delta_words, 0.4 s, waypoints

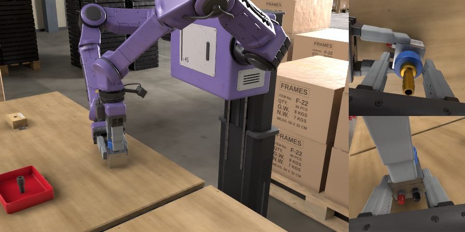R -169 489 982, 33 26 -91, -94 0 -34, 50. L -164 449 968, 0 100 0, 37 0 -93, 55. Base. Camera 520, 0 36 93, 100 0 0

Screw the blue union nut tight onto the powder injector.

R up 1 tipaway 0 close 10 L right 1 up 1 ccw 58 B500500500
